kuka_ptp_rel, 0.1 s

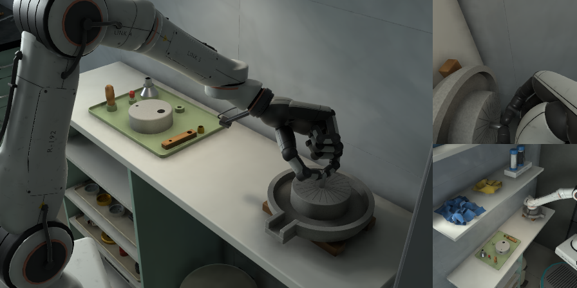R joints -24 15 112 -93 63 36, 647 21 110, 5 -77 -64, 100 7 0, 0, tips 25 52 154, 26 78 157, 9 63 92, -15 60 82, -31 58 75. Torso joints 452. Camera 92 -652 728, 35 77 -53, 91 -42 0

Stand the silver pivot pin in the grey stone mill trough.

PTP_REL {A1 0.04, A2 0.29, A3 0.02, A4 -0.20, A5 -0.13, A6 0.40}
GRIP(0.1)
